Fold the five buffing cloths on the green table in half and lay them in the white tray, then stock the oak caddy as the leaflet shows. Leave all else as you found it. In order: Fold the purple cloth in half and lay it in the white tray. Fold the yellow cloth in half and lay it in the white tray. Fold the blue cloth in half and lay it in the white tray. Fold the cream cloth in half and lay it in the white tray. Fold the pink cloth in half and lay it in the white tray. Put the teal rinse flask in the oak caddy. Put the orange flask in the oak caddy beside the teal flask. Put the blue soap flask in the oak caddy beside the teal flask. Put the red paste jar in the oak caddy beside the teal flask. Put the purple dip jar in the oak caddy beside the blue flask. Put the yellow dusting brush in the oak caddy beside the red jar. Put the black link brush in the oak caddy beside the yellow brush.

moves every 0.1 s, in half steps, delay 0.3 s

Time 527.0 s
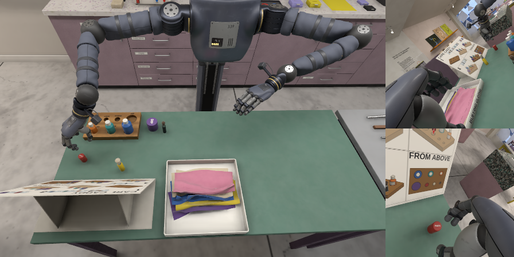C553 R397678362500600501421501439042t515519624i524576625m506576625r490540566l478539560e406614456 L560654391456584468571554545065t515493624i521413626m504413625r488412621l473411609e670604443

R491528494
R495518497
R498508498
R500502500
hold
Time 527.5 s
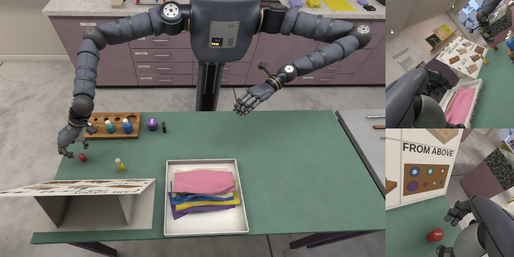C553 R392686358500600501420501439042t515518624i524575625m506575625r490540566l478539560e408617452 L560654391456584468571554545065t515493624i521413626m504413625r488412621l473411609e670604443

hold
R500504500
R500510500
R500518500
R500524502
R502526502
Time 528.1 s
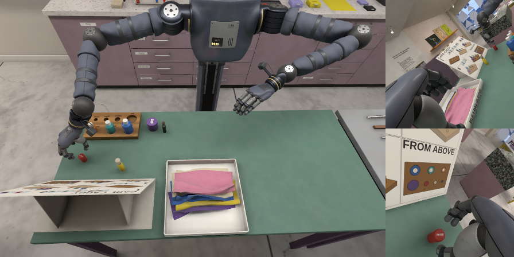C553 R392688358500600500420500439042t515518624i524575625m506575625r490540566l478539560e408618451 L560654391456584468571554545065t515493624i521413626m504413625r488412621l473411609e670604443

R502524500
R500520500
R500512500
R500504500
hold
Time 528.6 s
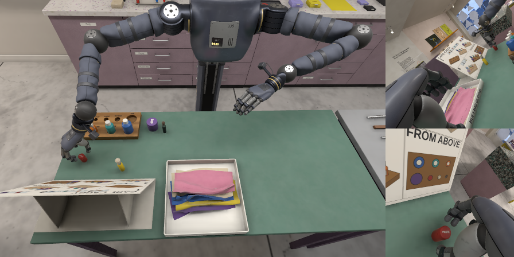C553 R392694358500600500420500439042t515518624i524575625m506575625r490540566l478539560e409620450 L560654391456584468571554545065t515493624i521413626m504413625r488412621l473411609e670604443

hold
Rt500505500i500495500m500495500
hold
Rt500505500i500495500m500495500
Rt500504500i500495500m500495500
Rt500504500i500495500m500495500
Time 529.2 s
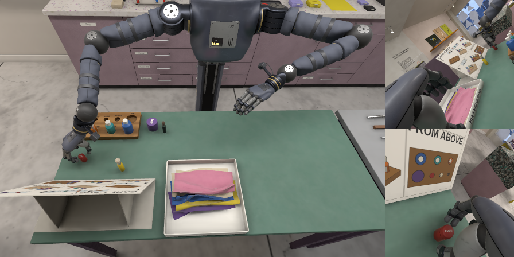C553 R392695358500600500420500439037t515521624i524573625m506573625r490540566l478539560e409620450 L560654391456584468571554545065t515493624i521413626m504413625r488412621l473411609e670604443

Rt500504500i500495500m500495500
R500500500t500504500i500495500m500495500
Rt500504500i500495500m500495500
Rt500505500i500494500m500495500
Rt500501500i500499500m500499500
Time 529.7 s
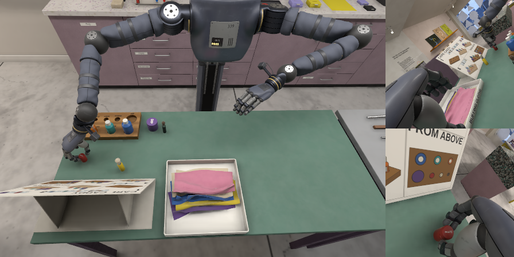C553 R392695358500600500420500439023t515527624i524565626m506565625r490540566l478539560e409620450 L560654391456584468571554545065t515493624i521413626m504413625r488412621l473411609e670604443

Rt500506498i499497498m500498498r500500499l501500499
Rt501512496i499495498m500495497r500500497l501500497
Rt501515495i499493498m500493497
Rt501514496r500500497l501500497
Ri499492498r500500497l501501497
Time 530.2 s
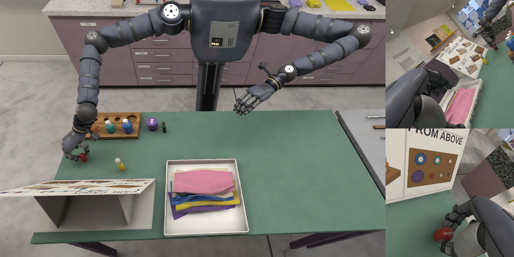C553 R392695358500600500420500439019t515528624i524563625m506562625r490540566l479539559e409620450 L560654391456584468571554545065t515493624i521413626m504413625r488412621l473411609e670604443

Rr500500497
Rr500500497l500500498
Rr500500497l500500498
hold
R500496500
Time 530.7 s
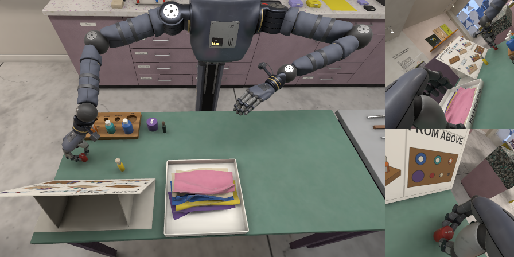C553 R392695358500600500420500439017t515530624i524562626m506562625r490540561l479540554e409620450 L560654391456584468571554545065t515493624i521413626m504413625r488412621l473411609e670604443

R500492500r500501498l500501499
R502482502
R501470504
R502462509r499501499l500501499
R505454515
R511448525500504500500
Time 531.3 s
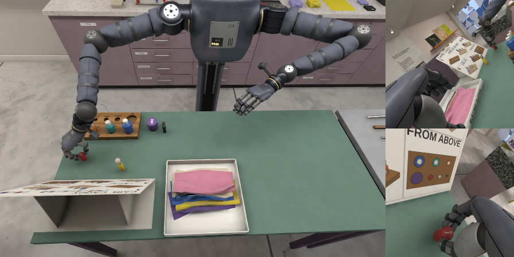C553 R392693358500600500420500439017t515530624i524562626m506562625r491541557l479540552e408620450 L560654391456584468571554545065t515493624i521413626m504413625r488412621l473411609e670604443

R517444536500508500500i498492497r500502499
R520446547500510500500
R522450558500512498500
R525460563500512498500
R528472561500512500500
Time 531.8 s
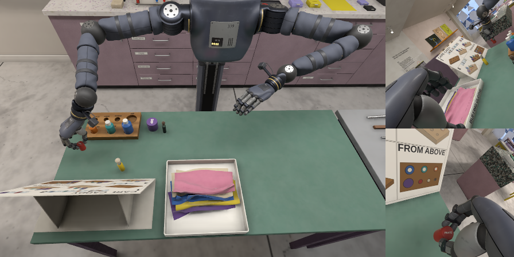C553 R395679365499600500418499443017t515530624i524562625m506562625r490542556l478541551e406614457 L560654391456584468571554545065t515493624i521413626m504413625r488412621l473411609e670604443

R528484561502514500500
R529490566502514498500
R530494568502514498500
R532496568500514498500
R533498565500514500500e501484535
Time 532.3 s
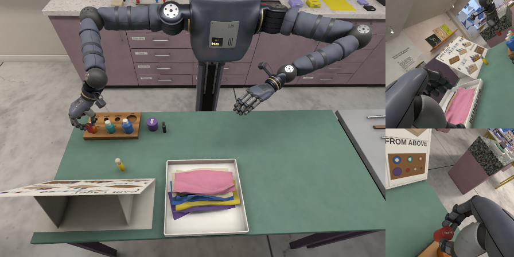C553 R401671380499600500412499452017t515530624i524562625m506562625r490543556l478541551e403606470 L560654391456584468571554545065t515493624i521413626m504413625r488412621l473411609e670604443

R532500560502512500500e502490529
R531506554502510498500e500492529
R531518554502510498500e502490521
R531526548500510500500
R524530538500506500500
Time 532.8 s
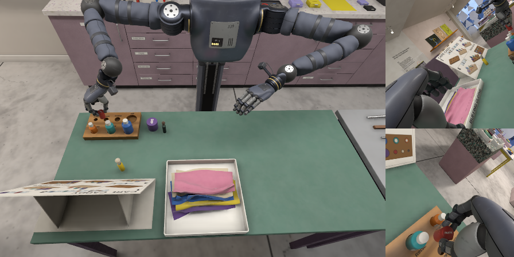C553 R411670400499600500407499464017t515530624i524562625m506562625r490543556l478541551e403601480 L560654391456584468571554545065t515493624i521413626m504413625r488412621l473411609e670604443

R517530526500504498500t502513497
R511532515
R507532506
R503534503
R501534504
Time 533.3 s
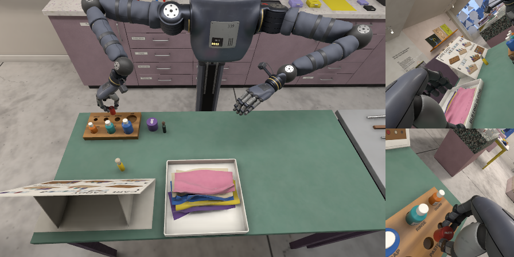C553 R417677410500600500404500471017t515530624i524562625m506562625r490543556l478541551e404599483 L560654391456584468571554545065t515493624i521413626m504413625r488412621l473411609e670604443

R502532502
R500524502
R500516502
R500508500
hold
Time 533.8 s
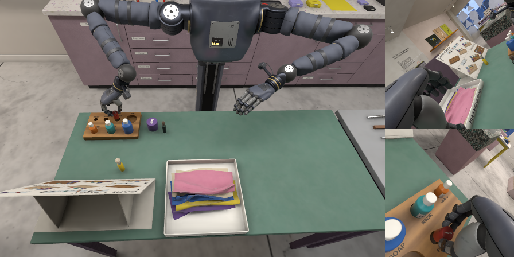C553 R418686411500600500404500470017t516529624i524562625m506562625r490543556l478541551e403601480 L560654391456584468571554545065t515493624i521413626m504413625r488412621l473411609e670604443

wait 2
R500500500502500498500
R500502500503500495500
R498502500501500494500
R498504500501500496500
R500504500
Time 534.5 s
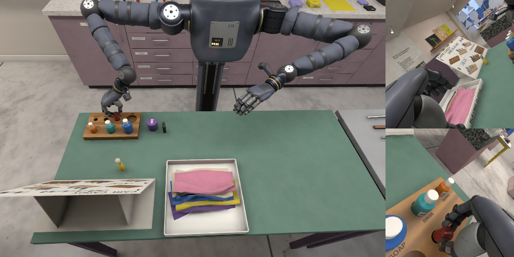C553 R418688411501600501404501470017t516529624i524562625m506562625r490543556l478541551e403602479 L560654391456584468571554545065t515493624i521413626m504413625r488412621l473411609e670604443

R500506500
R500508500
R500510500
R500512500
R500514500
